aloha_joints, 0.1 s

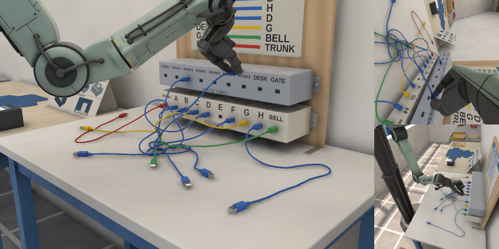R joints 56 24 98 49 -94 -113, 549 -404 227, 57 -40 -72, 54 84 -4, 1, tips 18 43 148, 21 71 151, 8 54 76, -14 52 68. Torso joints 757. Base. Camera -422 -690 366, 88 38 -27, 39 -92 -2
[0.976, 0.410, 1.714, 0.847, -1.644, -1.972, 0.01, 0.018, 0.043, 0.148, 0.021, 0.071, 0.151, 0.008, 0.054, 0.076, -0.014, 0.052, 0.068, 0.757, 0.000, 0.000, 0.000]

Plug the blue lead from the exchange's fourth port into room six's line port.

[0.965, 0.448, 1.589, 0.883, -1.633, -2.086, 0.00, 0.021, 0.057, 0.143, 0.024, 0.055, 0.144, 0.008, 0.053, 0.076, -0.014, 0.051, 0.068, 0.757, 0.000, 0.000, 0.000]
